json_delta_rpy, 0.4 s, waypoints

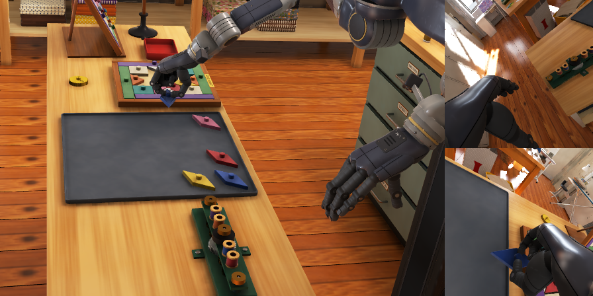R 507 -440 60, 5 -2 -100, 91 -40 6, 2, tips 18 34 106, 19 58 108, 6 44 65, -10 42 58, -22 41 53. L 335 347 252, 0 0 -100, -100 0 0, 96, tips 15 12 123, 21 -106 124, 4 -106 125, -13 -107 122, -28 -104 102. Base. Camera 812 1149 827, -25 -84 -49, -97 23 10

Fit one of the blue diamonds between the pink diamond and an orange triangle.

{"right": {"position": {"x": 12.6, "y": -97.1, "z": 0.4}, "rotation": {"roll": 0.1, "pitch": -0.1, "yaw": -28.1}, "grip": 0.00, "thumb": {"thumb_x": 0.3, "thumb_y": 3.6, "thumb_z": -1.9}, "index": {"index_x": 0.6, "index_y": -3.8, "index_z": -2.0}, "middle": {"middle_x": 0.0, "middle_y": 0.1, "middle_z": 0.0}, "ring": {"ring_x": -0.2, "ring_y": -0.6, "ring_z": 0.6}, "little": {"little_x": 0.3, "little_y": 0.0, "little_z": -0.1}}, "left": {"position": {"x": 0.1, "y": 0.2, "z": -0.1}}}
